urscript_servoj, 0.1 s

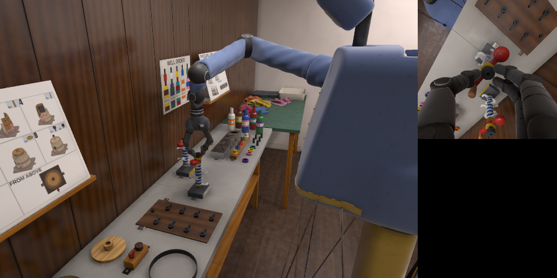R joints 105 21 -105 114 -76 9 138, 648 10 228, 0 0 -100, 71 70 0, 24, tips 0 -24 176, 15 22 177, -15 22 177. Torso joints 750. Base. Camera 10 971 736, 48 -80 -36, -86 -51 -1
servoj([1.8295, 0.3665, -1.8254, 1.9943, -1.3297, 0.1484, 2.4038])
rq_move(215)
set_thumb([0.000, -0.024, 0.176])
set_index([0.015, 0.022, 0.177])
set_middle([-0.015, 0.022, 0.177])
set_torso([0.750])
set_base([0.000, 0.000, 0.0000])

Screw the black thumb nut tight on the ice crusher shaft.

servoj([1.8574, 0.3565, -1.8565, 1.9934, -1.3045, 0.1628, 1.9726])
rq_move(219)
set_thumb([0.000, -0.022, 0.175])
set_base([0.000, 0.000, -0.0001])
